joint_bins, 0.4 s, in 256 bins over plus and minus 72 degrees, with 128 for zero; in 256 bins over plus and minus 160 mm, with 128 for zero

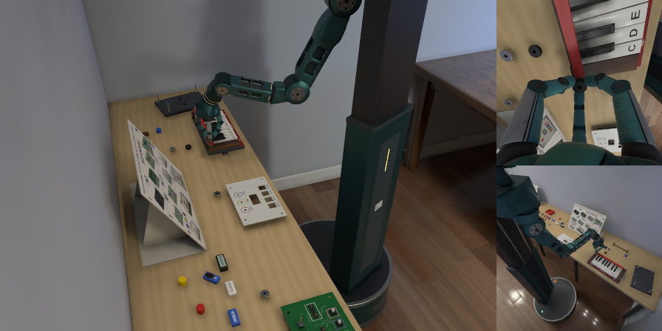R joints -51 18 87 -20 -69 -151, 400 342 83, 2 0 -100, -92 -39 -2, 19, tips 0 -16 151, 15 9 151, -16 9 151. Torso joints 756. Base. Camera -797 1177 954, 62 -53 -58, -67 -74 -3

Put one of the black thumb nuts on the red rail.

128 128 125 128 131 129 6 128 128 128 128 128 128 128 128 128 128 128 128 128
